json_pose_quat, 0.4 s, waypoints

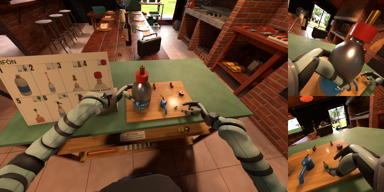R 454 -283 41, 44 75 -50, 86 -51 0, 20, tips 13 17 104, 13 61 106, 5 36 63. L 504 -48 120, -19 -93 -31, -98 20 0, 81, tips 12 11 103, 17 -89 104, 3 -89 105. Base. Camera 204 -14 465, 64 -12 -76, -14 -99 3
{"right": {"position": [0.454, -0.283, 0.041], "rotation": [0.250, -0.751, -0.430, -0.436], "gripper": 0.020, "thumb": [0.013, 0.017, 0.104], "index": [0.013, 0.061, 0.106], "middle": [0.005, 0.036, 0.063]}, "left": {"position": [0.504, -0.048, 0.120], "rotation": [0.455, 0.510, -0.626, 0.374], "gripper": 0.081, "thumb": [0.012, 0.011, 0.103], "index": [0.017, -0.089, 0.104], "middle": [0.003, -0.089, 0.105]}, "base": [0.000, 0.000, 0.000]}

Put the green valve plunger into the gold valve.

{"right": {"position": [0.471, -0.253, 0.023], "rotation": [0.248, -0.752, -0.431, -0.434], "middle": [0.005, 0.037, 0.063]}, "left": {"rotation": [0.456, 0.511, -0.626, 0.374], "gripper": 0.072, "thumb": [0.013, 0.000, 0.106], "index": [0.017, -0.082, 0.106], "middle": [0.003, -0.084, 0.106]}}
